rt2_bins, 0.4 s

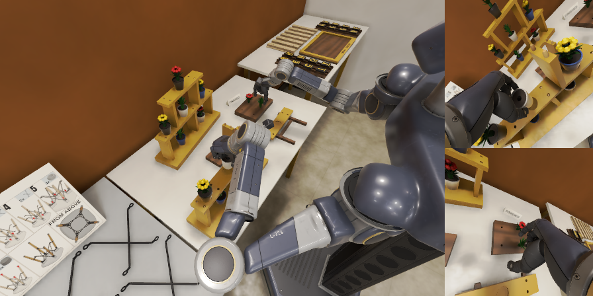R 572 -378 154, 0 1 -100, 87 -49 0, 44, tips 14 6 124, 15 87 126, 6 43 74, -10 40 66, -21 39 59. L 465 112 235, 0 0 -100, -97 26 0, 25, tips 15 -18 124, 15 -72 125, 6 -45 63, -10 -43 56, -22 -42 51. Base. Camera 202 530 846, 37 -55 -74, -84 -54 -2

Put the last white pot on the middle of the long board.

0 145 76 104 128 129 87 137 128 128 128 128 128 128 128 128 128 128 128 128 128 128 128 128 128 128 128 128 128 230 128 128 128 128 128 128 128 128 128 128 128 128 128 128 128 128 128 128
